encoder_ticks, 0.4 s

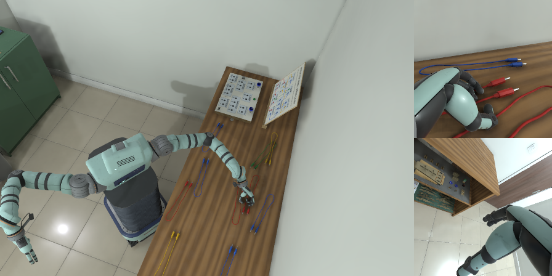R joints -62 56 99 122 132 -89 15, 244 -551 192, -1 -15 -99, 100 -1 -1, 81, tips 13 -10 103, 18 89 104, 3 90 105. L joints 23 73 -3 86 92 -42 59, 618 477 0, 39 -58 -72, -83 -55 0, 13, tips 14 -21 91, 14 -58 92, 5 -37 62. Torso joints 118. Base. Camera 917 -157 1615, -42 38 -83, 60 80 6
1344,2686,3172,3434,3549,1041,2215,81,13,-10,103,18,89,104,3,90,105,2309,2884,2017,3022,3090,1575,2718,13,14,-21,91,14,-58,92,5,-37,62,118,0,0,2048

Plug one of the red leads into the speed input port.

1344,2686,3172,3434,3550,1041,2214,81,13,-10,103,18,89,104,3,90,105,2339,2885,1996,3032,3059,1566,2765,14,14,-21,91,14,-58,91,5,-37,63,118,0,0,2048
